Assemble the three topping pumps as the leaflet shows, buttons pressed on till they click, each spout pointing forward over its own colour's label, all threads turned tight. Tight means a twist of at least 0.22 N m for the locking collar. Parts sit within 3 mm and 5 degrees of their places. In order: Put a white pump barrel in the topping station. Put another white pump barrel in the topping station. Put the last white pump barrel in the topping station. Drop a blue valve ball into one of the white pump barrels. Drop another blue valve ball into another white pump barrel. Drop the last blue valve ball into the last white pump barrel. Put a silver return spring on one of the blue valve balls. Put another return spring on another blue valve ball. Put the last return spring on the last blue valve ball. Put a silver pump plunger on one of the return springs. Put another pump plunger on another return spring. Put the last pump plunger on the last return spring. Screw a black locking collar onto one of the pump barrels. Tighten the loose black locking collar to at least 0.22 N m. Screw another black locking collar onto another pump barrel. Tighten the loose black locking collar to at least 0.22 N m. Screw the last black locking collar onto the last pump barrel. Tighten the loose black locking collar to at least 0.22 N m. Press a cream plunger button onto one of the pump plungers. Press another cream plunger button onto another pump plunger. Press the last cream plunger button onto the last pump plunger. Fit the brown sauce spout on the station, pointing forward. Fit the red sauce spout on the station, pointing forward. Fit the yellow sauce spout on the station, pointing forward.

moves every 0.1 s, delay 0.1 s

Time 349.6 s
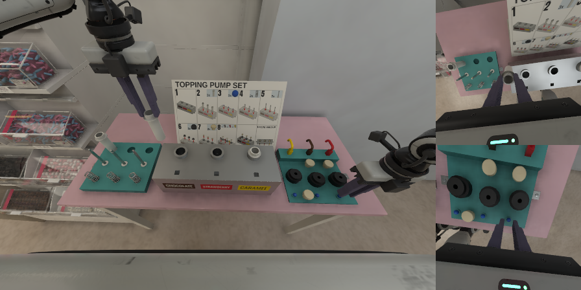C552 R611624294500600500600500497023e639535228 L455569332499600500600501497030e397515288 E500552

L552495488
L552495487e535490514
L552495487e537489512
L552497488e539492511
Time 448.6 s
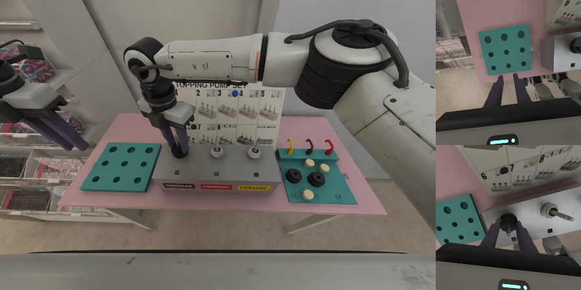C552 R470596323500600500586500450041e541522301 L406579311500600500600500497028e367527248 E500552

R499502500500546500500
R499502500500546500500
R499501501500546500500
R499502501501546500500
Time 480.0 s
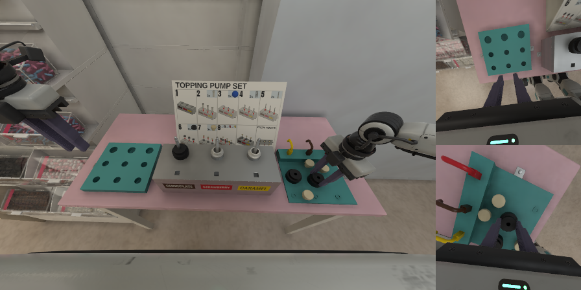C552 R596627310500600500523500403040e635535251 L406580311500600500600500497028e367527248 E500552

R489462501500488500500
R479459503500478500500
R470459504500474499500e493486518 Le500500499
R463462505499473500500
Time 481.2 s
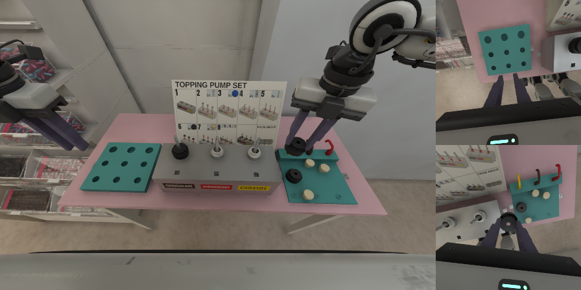C552 R556579315501600500594499467040e619516276 L406579311500600500600500497028e367526248 E500552

R450480506499472501500
R447487506500472500500
R446493507501473500500e456491525
R446497507501473501500e454494522
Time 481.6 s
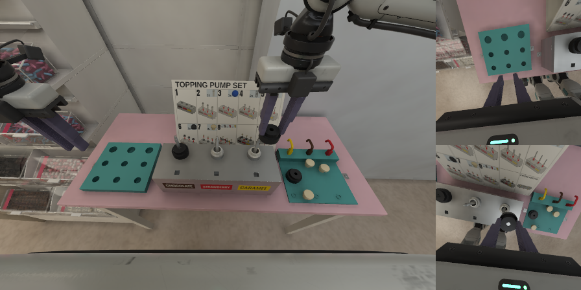C552 R534570317501600499600499509040e602510289 L406579311500600500600500497028e367526248 E500552

R446499507500473501500e453497519
R447502507500473501500
R455509505501473501500
R467518504501476501500
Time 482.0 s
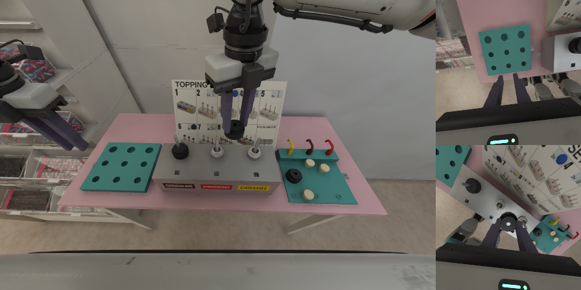C552 R510569320501600499587500549040e580509298 L406579311500600500600500497028e367526248 E500552

R483522503501485501500
R495523502
R500522500
R501519500
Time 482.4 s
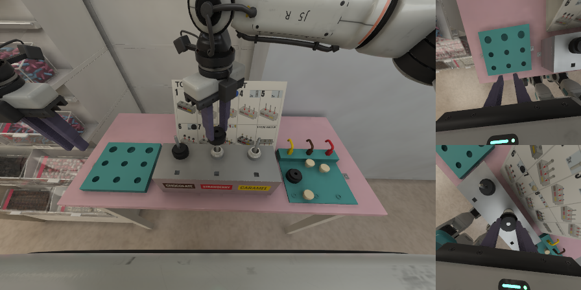C552 R501578321500600500573500568040e573514301 L406579311500600500600500497028e367526248 E500552

R501512500
R500505500
hold
hold
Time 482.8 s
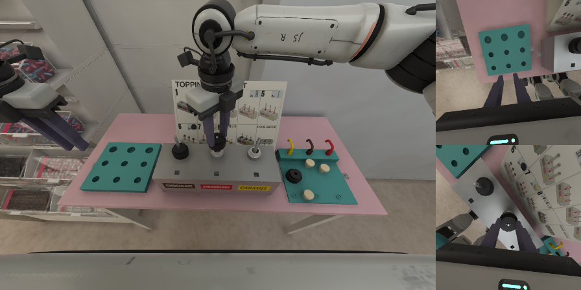C552 R501584321500600500574500568040e573517302 L406579311500600500600500497028e367527248 E500552

hold
R500500500
R501501500
R501503500
R500505500
R500504500
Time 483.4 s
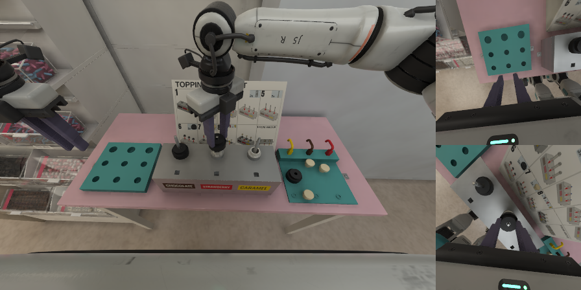C552 R501585321500600500574500568040e573517302 L406579311500600500600500497028e367527248 E500552

hold
hold
R500510500
R500520501
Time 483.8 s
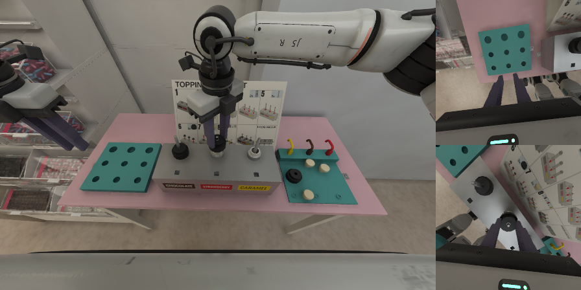C552 R501586321500600500574500568040e573518302 L406579311500600500600500497028e367527248 E500552

R500521501
R500517500
R499512500
R500509499
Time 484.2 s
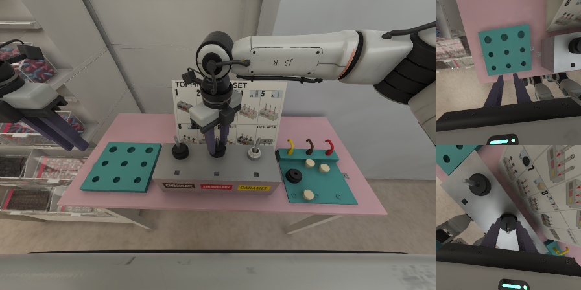C552 R501594322500600500574500568040e573522302 L406579311500600500600500497028e367527248 E500552

R500505500
hold
hold
hold
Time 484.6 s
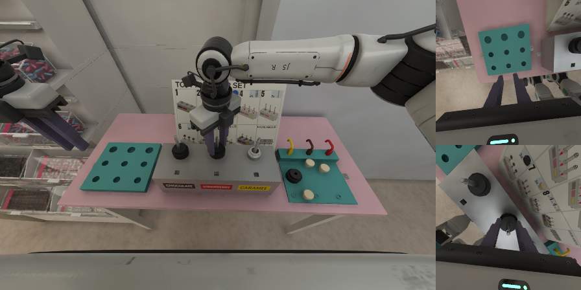C552 R501595322500600501574499568040e573523303 L406579311500600500600500497028e367527248 E500552

R501503500499503500500
R500501500499519500500
R500501500499537500500
R500501500500545500500
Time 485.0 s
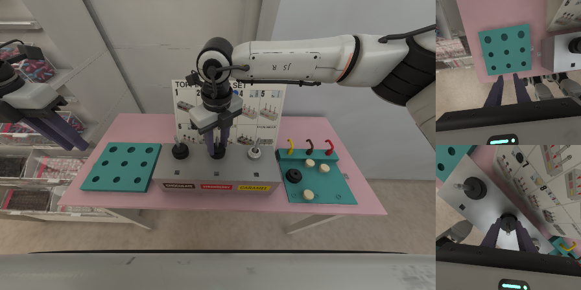C552 R501595321500600500585500552040e574523303 L406579311500600500600500497028e367527248 E500552

R500502500500546500500
R500502500500546500500
R500502500500546500500
R500502500500546500500
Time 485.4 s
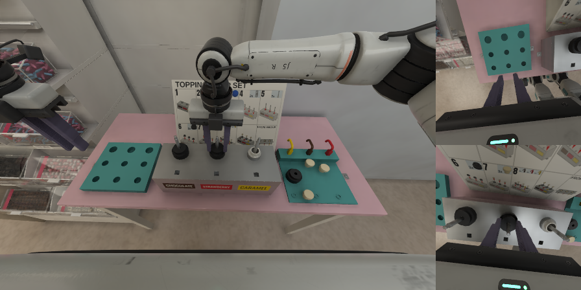C552 R501596321500600500599500485040e573522303 L406579311500600500600500497028e367527248 E500552

R500502500500546500500
R500502500500546500500
R500502500500546500500
R501502500501546500500
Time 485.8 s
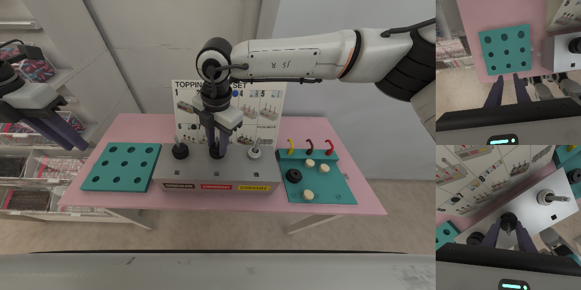C552 R501596322500600500567499425040e573521302 L406579311500600500600500497028e367527248 E500552

R501502500501546500500
R501502500500546500500
R501502500500546500500
R501502500501546500500
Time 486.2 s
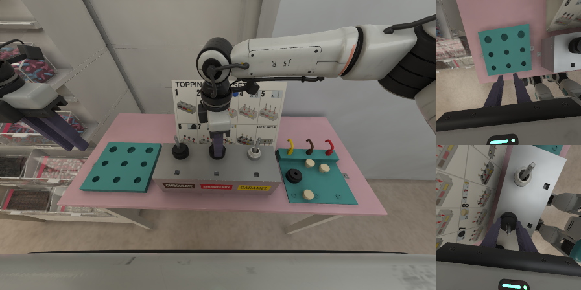C552 R501596322500600499503499400040e573519302 L406579311500600500600500497028e367527248 E500552

R501502500501546500500
R501502500500546500500
R501502500500546500500
R501502500500546499500
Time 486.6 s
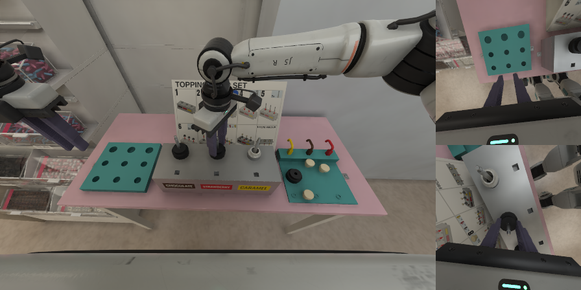C552 R501596322499600500438499421040e573518302 L406579311500600500600500497028e367527248 E500552

R501502500500546499500
R501502499500546499500
R501502499500546499500
R501502499500546499500
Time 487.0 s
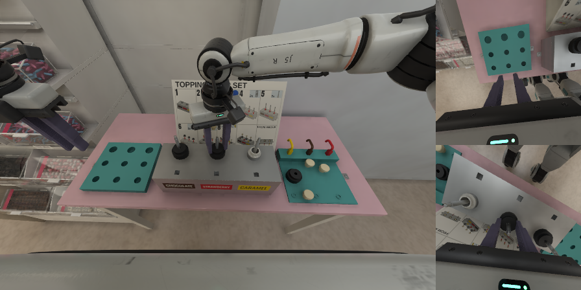C552 R501596322499600500402499479040e572515301 L406579311500600500600500497028e367527248 E500552

R500502499500546499500
R500502499500545499500
R500502499500545499500
R500502499500546499500
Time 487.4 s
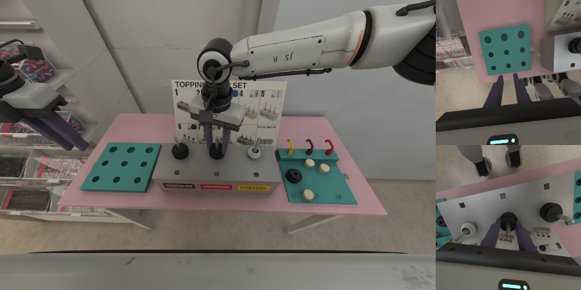C552 R501596322499600500411500546040e572513301 L406579311500600500600500497028e367527248 E500552

R500502499500546499500
R500502499500540500500
R500502500500523500500
hold
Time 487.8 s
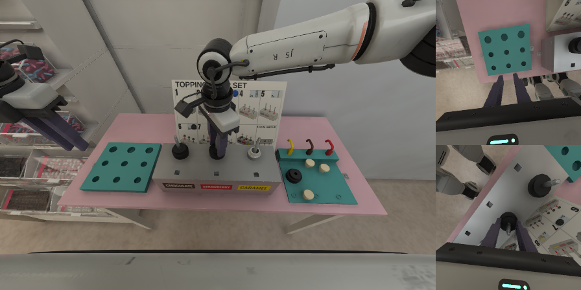C552 R501596322500600500454500589040e571510300 L406579311500600500600500497028e367527248 E500552

hold
R500500500
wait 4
R500500500500500500523
hold
hold
hold
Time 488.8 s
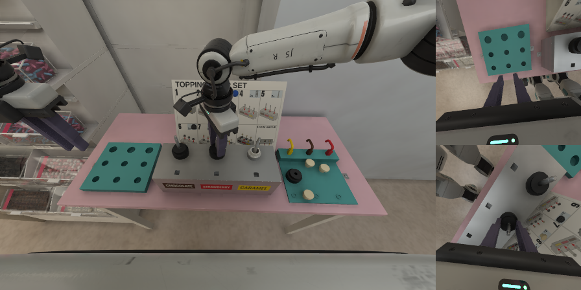C552 R501596322500600500456500590040e571510300 L406579311500600500600500497028e367527248 E500552

hold
hold
hold
hold
R500501500500488500500
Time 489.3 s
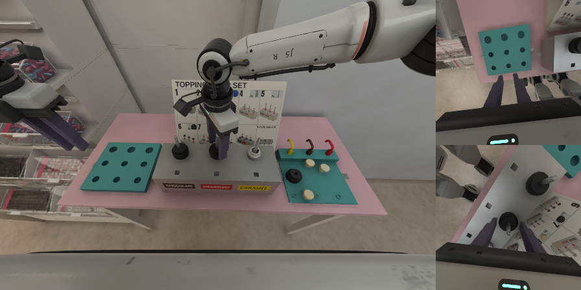C552 R501596322500600500456500590063e571510300 L406579311500600500600500497028e367527248 E500552

R500502500499466500500
R500502500499451500500
R500502500500447500500
R499501500500446500500
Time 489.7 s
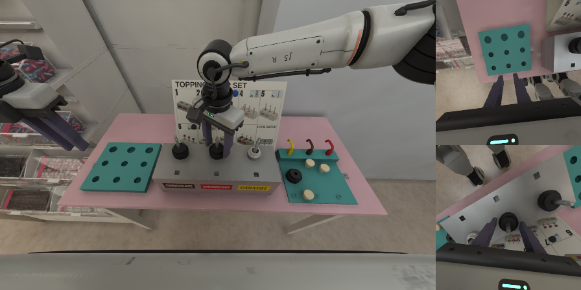C552 R501597322500600499416500554063e571513301 L406579311500600500600500497028e367526248 E500552

R500501499500445500500
R500501500500445500500
R500502500500446500500
R500501500500446500500
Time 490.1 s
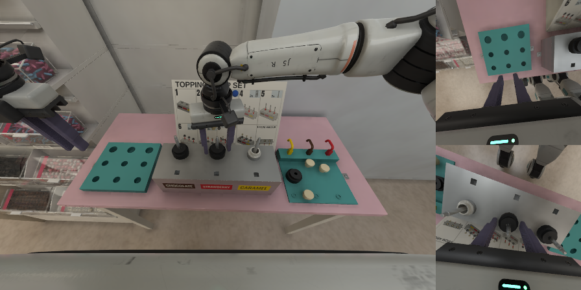C552 R501597321500600500403500475063e572517302 L406579311500600500600500497028e367527248 E500552

R500501500500446500500e501505501
R500501500500446500500
R500501500500446500500
R500501500499446500500
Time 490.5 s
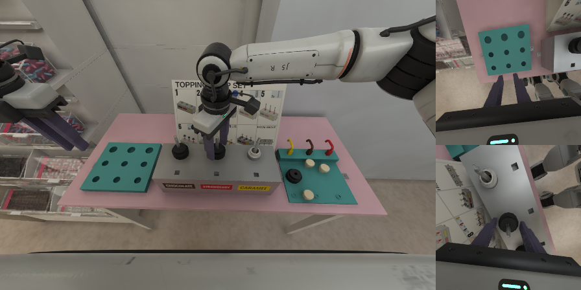C552 R501598321500600500453500412063e572520302 L406580311500600500600500497028e367527248 E500552

R500501500499446500500
R500501500500446500500
R500501500500446501500
R500501500500446500500e501502500
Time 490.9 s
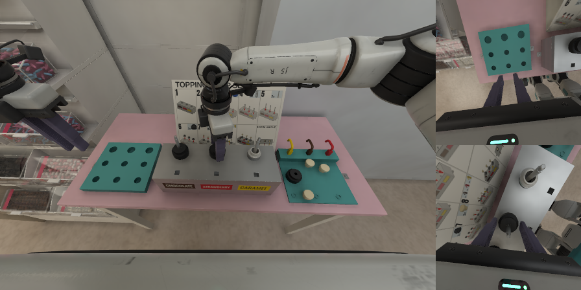C552 R501598321500600500533500405063e573523303 L406580311500600500600500497028e367527248 E500552

R500502500500446500500
R499501500500445500500
R500501501500445500500
R500501500500446500500
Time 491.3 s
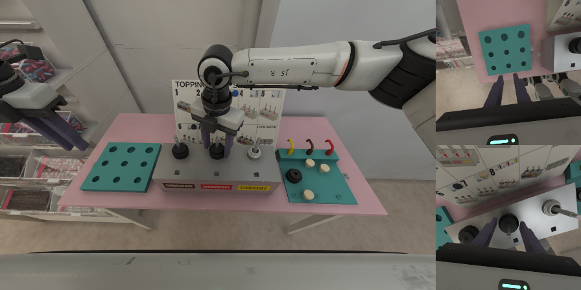C552 R501598322500600500592500460063e574524303 L406579311500600500600500497028e367527248 E500552

R500501500500446499500
R500501500500446499500
R500501500499446500500
R500501500500458500500
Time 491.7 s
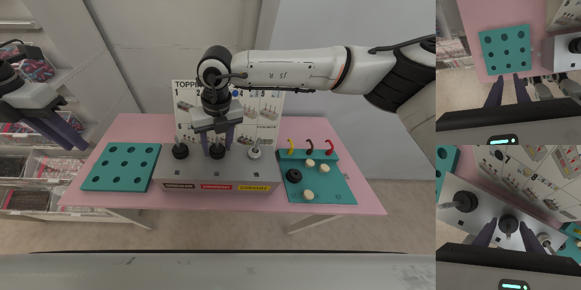C552 R501599322500600500591500540063e573526303 L406579311500600500600500497028e367527248 E500552

R500501500500480500500
hold
hold
R500500500500500500481
hold
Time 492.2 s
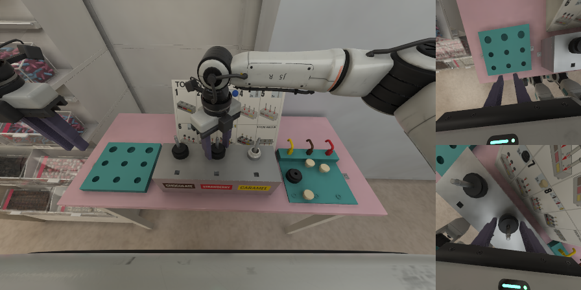C552 R501599322500600499577500564063e573528303 L406579311500600500600500497028e367526248 E500552

hold
hold
hold
hold
R500500500500504500500
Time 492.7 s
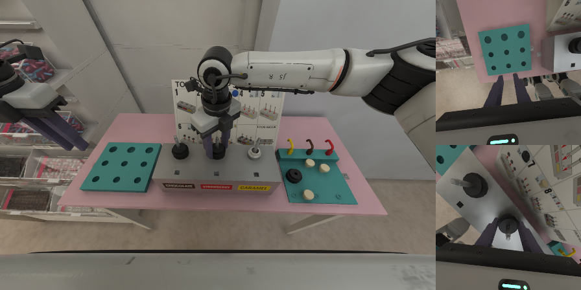C552 R501599322500600500576500564055e573528303 L406579311500600500600500497028e367526248 E500552

R500500500500523500500e499496500
R500500500500544500500
R500500500501553500500
R500500500501554500500
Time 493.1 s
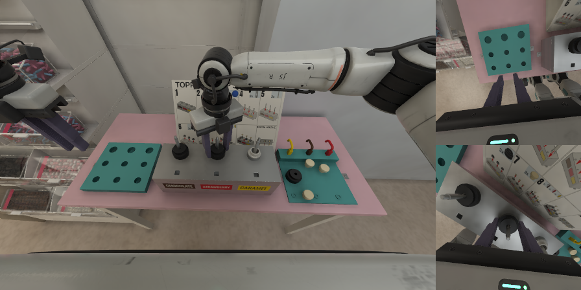C552 R501600322500600499594500535055e573527303 L406580311500600500600500497028e367527248 E500552

R500500500500554500500
R499500500500554500500e499493499
R499500500500554500500
R499500500500555500500
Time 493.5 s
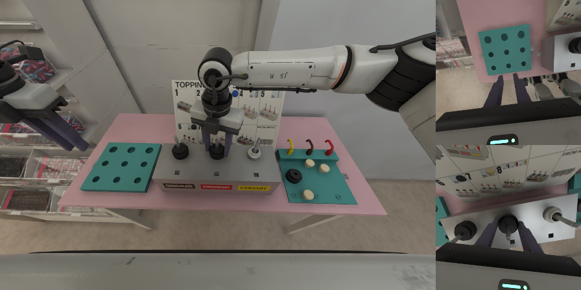C552 R501599322500600500589500455055e573525303 L406579311500600500600500497028e367527248 E500552

R499500500500555500500
R499500500500554500500
R499500500500554500500
R499500500500554500500
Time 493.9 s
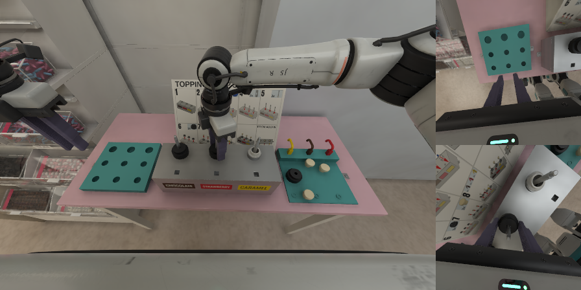C552 R501599322500600500527500404055e573523303 L406579311500600500600500497028e367526248 E500552

R499500500500554500500
R499500500501555501500e500492499
R499500501501555500500
R499500501500554500500
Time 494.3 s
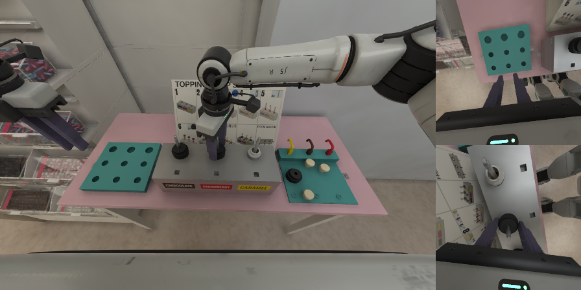C552 R501599321500600500447500415055e573521302 L406579311500600500600500497028e367526248 E500552

R499500501501554500500
R499500501501554500500
R499500501501554500500
R500500501501555500500
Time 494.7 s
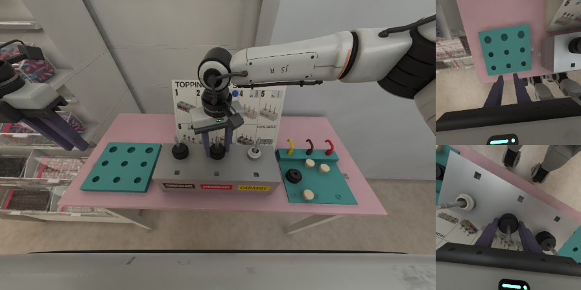C552 R501600321500600499402500481055e572519302 L406580311500600500600500497028e367527248 E500552

R500500501500555500500e497490498
R500500501500554499500
R500500501501554499500
R500500501500551499500
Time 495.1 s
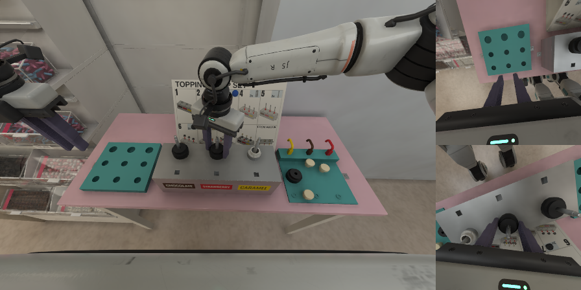C552 R501599322500600500419500559055e571515301 L406579311500600500600500497028e367527248 E500552

R500500501500532500500
hold
hold
R500500501500500500500
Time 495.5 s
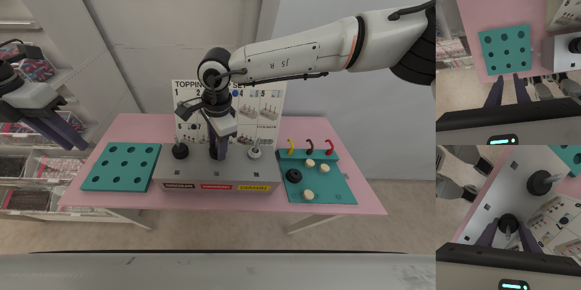C552 R501599322500600500457500590055e571513301 L406579311500600500600500497028e367526248 E500552

R500500501500500500510
R500500501500500500508
hold
hold
R500500499500496500500
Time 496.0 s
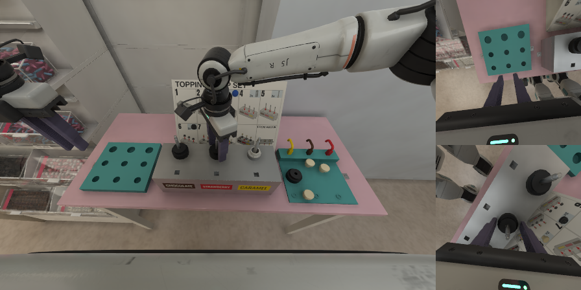C552 R501599322500600500457500590062e571513301 L406579311500600500600500497028e367526248 E500552

R500500499500477500500
R500500499500456500500
R500500500500447500500
R500500500500446500500
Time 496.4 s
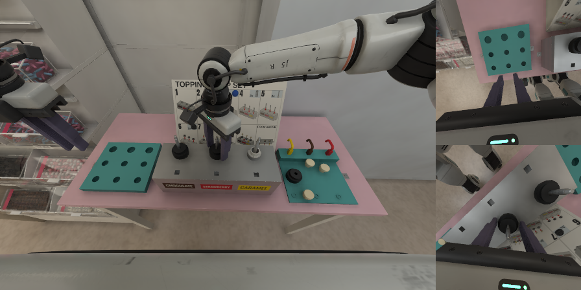C552 R501599321500600500429500570063e571515301 L406579311500600500600500497028e367526248 E500552

R500501500500446500500
R500500500500445500500
R500500500500445500500
R500500500500446500500
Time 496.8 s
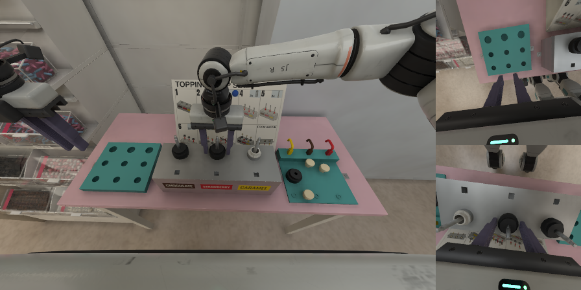C552 R501599321500600500400500495063e572518302 L406579311500600500600500497028e367526248 E500552

R500500500500446500500e499503501
R500500500500445500500
R500500500500445500500
R501500500500446500500
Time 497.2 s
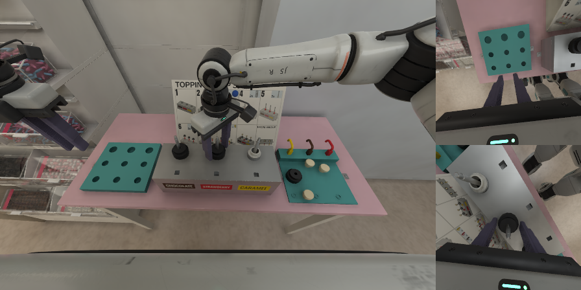C552 R501600322500600500436500423063e572521302 L406580311500600500600500497028e367527248 E500552

R500500500500446500500
R500500500499446500500
R500500500499446500500
R500500501500445500500
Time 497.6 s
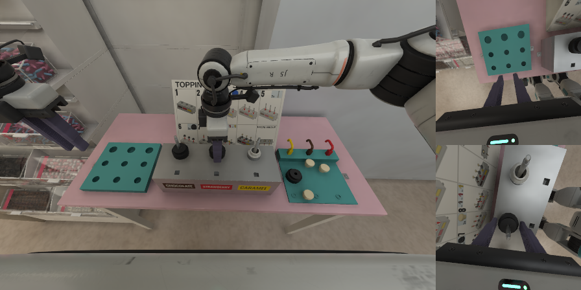C552 R501600321500600500513500401063e573523303 L406580311500600500600500497028e367527248 E500552

R500500500500445500500
R500501499500446500500e500501500
R500500500500446500500
R500500500500445500500
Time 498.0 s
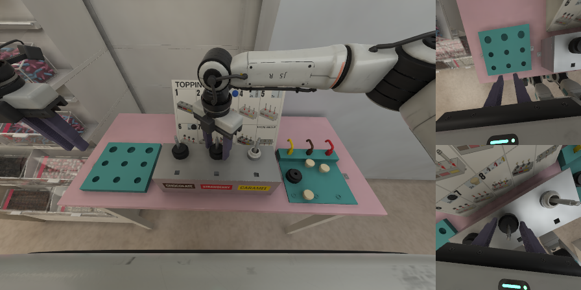C552 R501600321500600500582500443063e573525303 L406579311500600500600500497028e367527248 E500552

R500500500500445500500
R500500500500446500500
R500500500500446500500
R500500500500449500500
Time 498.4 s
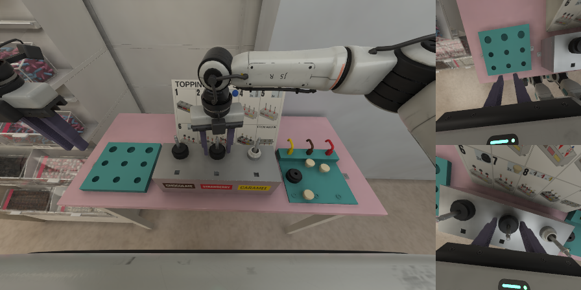C552 R501599322500600500598500522063e574526303 L406579311500600500600500497028e367526248 E500552

R500500500500468500500
hold
hold
hold
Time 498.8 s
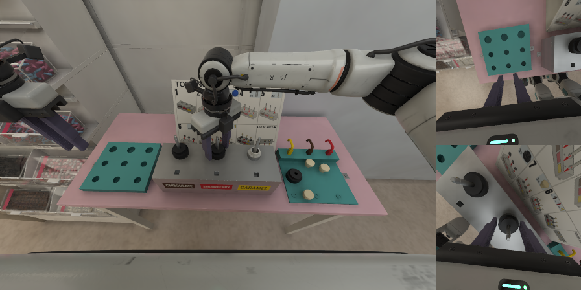C552 R501599321500600500576500566063e574528303 L406579311500600500600500497028e367526248 E500552

R500500500500500499482
hold
R500500500500500500500
hold
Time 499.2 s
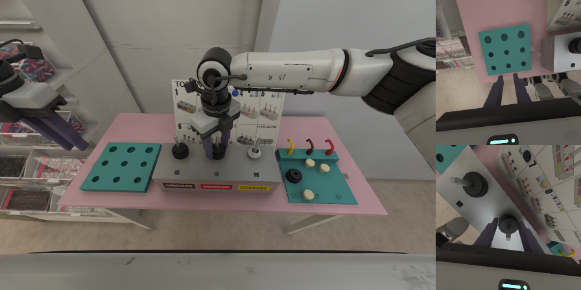C552 R501599322501600500576500565055e573527303 L406579311500600500600500497028e367526248 E500552

hold
hold
R500500500500513500500
R500500500500535500500e499496500
R500500500500549500500
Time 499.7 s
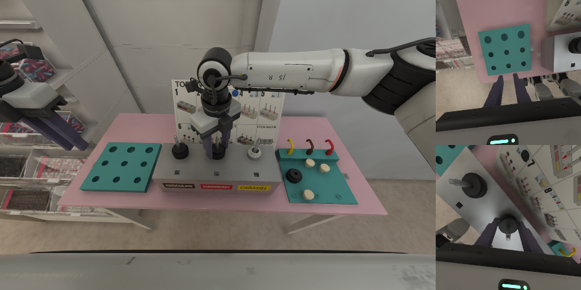C552 R501599322500600500580500559055e573527303 L406579311500600500600500497028e367526248 E500552

R500500500500553500500
R500500500500554500500
R500500500501555500500
R499500500501555500500e501494499
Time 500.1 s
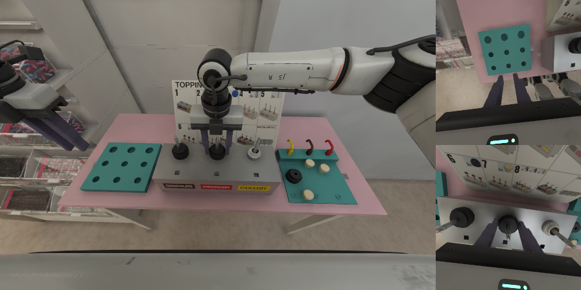C552 R501600322500600499599500486055e573526303 L406580311500600500600500497028e367527248 E500552

R499500500500554500500
R499500500500554500500
R499500500500555500500
R499500500501555500500
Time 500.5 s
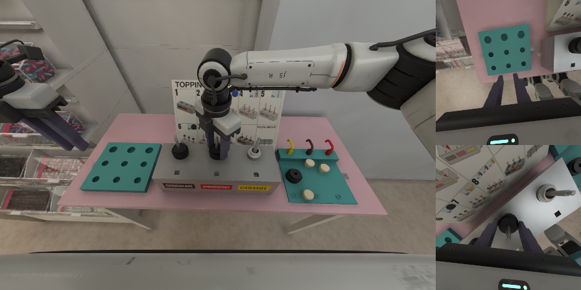C552 R501600322500600500556499417055e573524303 L406579311500600500600500497028e367527248 E500552

R499500500501554500500
R499500500500554500500e499493499
R499500500501555500500
R499500500501555500500
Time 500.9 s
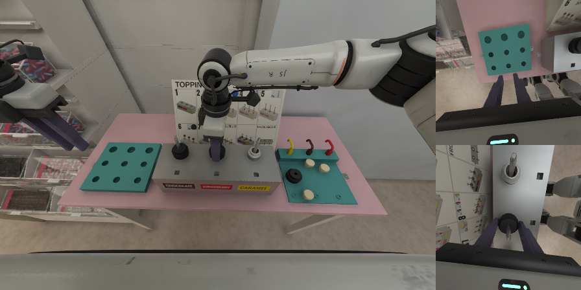C552 R501600321500600499477499403055e572522303 L406579311500600500600500497028e367527248 E500552

R499500500501554500500
R499500500501554500500
R499500501501555500500
R500500501501555499500
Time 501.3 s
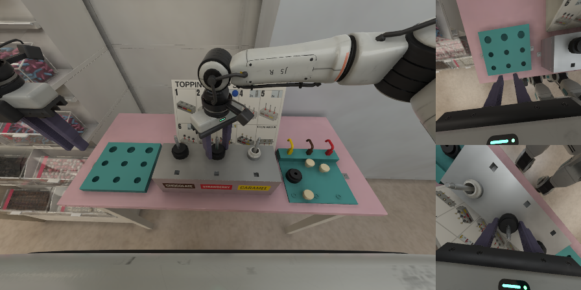C552 R501600321500600499413499451055e572520302 L406579311500600500600500497028e367526248 E500552

R500500501501554499500e496491499
R500500501501554499500
R500500501500555499500
R500500501500555499500
